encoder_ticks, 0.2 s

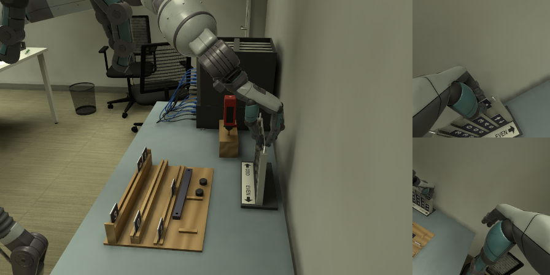R joints 16 124 23 119 102 -58 45, 605 -339 1339, 0 0 -100, 100 0 0, 119, tips 21 -14 152, 30 130 154, 6 130 155. L joints 125 29 -123 85 61 -45 77, 903 100 995, 7 -3 -100, -100 -1 -7, 2, tips 21 -45 153, 30 -68 155, 6 -68 155. Torso joints 490. Base. Camera 808 -720 1433, -7 88 -47, 100 8 0
2227,3459,2312,3403,3204,1393,2558,119,21,-14,152,30,130,154,6,130,155,3474,2376,652,3020,2742,1540,2929,2,21,-45,153,30,-68,155,6,-68,155,490,0,0,2048

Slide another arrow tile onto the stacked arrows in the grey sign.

2227,3459,2312,3403,3204,1393,2558,119,21,-14,152,30,130,154,6,130,155,3474,2376,652,3020,2742,1540,2928,3,22,-44,153,30,-69,155,6,-69,154,490,0,0,2048
